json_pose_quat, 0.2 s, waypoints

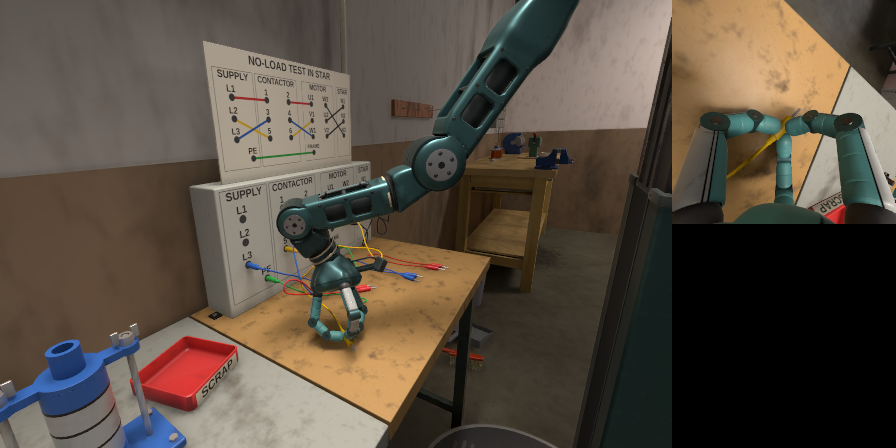R 321 255 21, -43 30 -85, 12 96 27, 9, tips 0 -14 136, 9 5 135, -13 7 136. Base. Camera 47 667 381, 56 -79 -27, -82 -57 -4
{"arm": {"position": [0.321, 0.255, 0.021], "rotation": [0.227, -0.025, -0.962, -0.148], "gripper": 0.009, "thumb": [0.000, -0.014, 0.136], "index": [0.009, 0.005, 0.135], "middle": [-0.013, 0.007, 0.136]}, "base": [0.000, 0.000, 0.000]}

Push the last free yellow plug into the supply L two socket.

{"arm": {"position": [0.337, 0.262, 0.027], "rotation": [0.163, -0.075, -0.968, -0.174], "gripper": 0.000, "thumb": [0.000, -0.011, 0.134], "index": [0.010, 0.005, 0.136], "middle": [-0.009, 0.003, 0.133]}}
